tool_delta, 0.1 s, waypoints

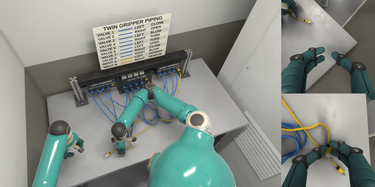R -83 1106 401, 1 100 1, 7 1 -100, 6, tips 0 -12 145, 12 10 146, -12 13 146. L -290 926 318, -1 100 0, -55 0 -83, 15, tips 0 17 146, 12 -16 146, -12 -15 147. Base. Camera 1128, 2 82 58, 100 -2 0

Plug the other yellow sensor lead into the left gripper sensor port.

R497469457500485513494t500516493i500489495m500488495 L500500501500501499500t500501500i500499500m500499500 B500500500
